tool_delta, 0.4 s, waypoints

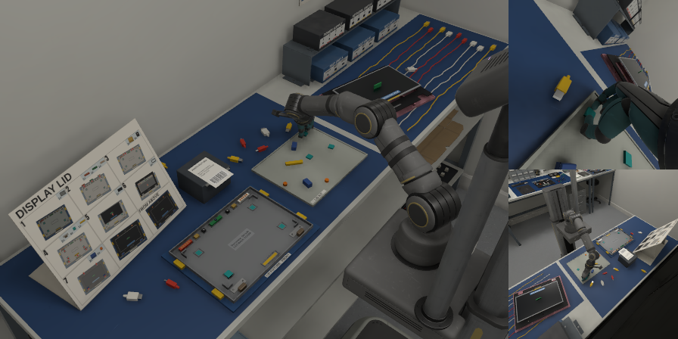R 171 1162 1424, -1 100 0, 53 1 85, 6, tips 14 25 90, 15 51 92, 6 37 56. Base. Camera 1169, 0 68 73, 100 0 0

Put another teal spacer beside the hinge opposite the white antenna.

R498494484500500500494t500506498i501494498m500500498 B500500500
